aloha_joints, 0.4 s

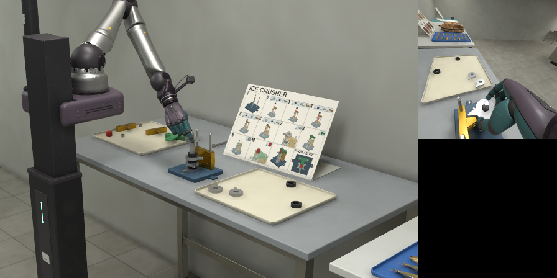R joints -28 63 -51 133 -4 2 141, 315 -247 143, 34 -30 -89, -65 -76 0, 26, tips 15 18 124, 15 74 125, 6 45 63, -10 43 56, -22 42 51. Torso joints 861. Base. Camera -1142 -1862 813, 66 69 -30, 72 -69 0
[-0.497, 1.108, -0.888, 2.319, -0.075, 0.034, 2.468, 0.28, 0.015, 0.018, 0.124, 0.015, 0.074, 0.125, 0.006, 0.045, 0.063, -0.010, 0.043, 0.056, -0.022, 0.042, 0.051, 0.861, 0.000, 0.000, 0.000]

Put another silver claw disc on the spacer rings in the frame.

[-0.492, 1.136, -0.870, 2.312, -0.062, 0.020, 2.479, 0.12, 0.018, 0.035, 0.121, 0.017, 0.058, 0.122, 0.006, 0.045, 0.063, -0.011, 0.044, 0.055, -0.022, 0.042, 0.051, 0.861, 0.000, 0.000, 0.000]
